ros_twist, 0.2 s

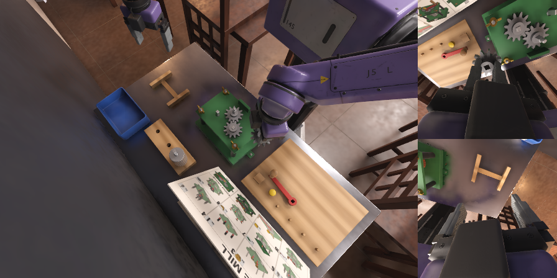R 497 -275 265, 0 0 -100, 55 -83 0, 94. L 418 150 215, 1 0 -100, -52 -85 0, 25. Base. Camera 633 249 736, -16 -32 -93, -80 59 -6

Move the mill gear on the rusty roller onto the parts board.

right_twist: {linear: {x: 0.000, y: 0.000, z: 0.000}, angular: {x: 0.00, y: 0.00, z: 0.00}}
right_gripper: {position: 0.094}
left_twist: {linear: {x: -0.048, y: 0.229, z: 0.002}, angular: {x: 0.00, y: 0.00, z: 0.00}}
left_gripper: {position: 0.000}
cmd_vel: {linear: {x: 0.000, y: 0.000}, angular: {z: 0.00}}
